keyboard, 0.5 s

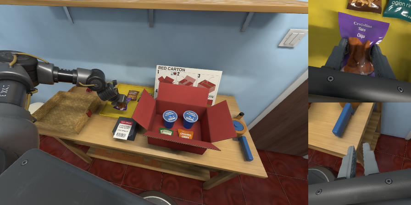R 603 511 100, -22 62 75, 96 0 28, 14. L -209 555 542, 11 86 51, 97 1 -22, 45. Base. Head 20 46. Camera 654, 0 72 70, 100 0 0

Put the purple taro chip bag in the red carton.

L> d20 r109 s13 k1 x1
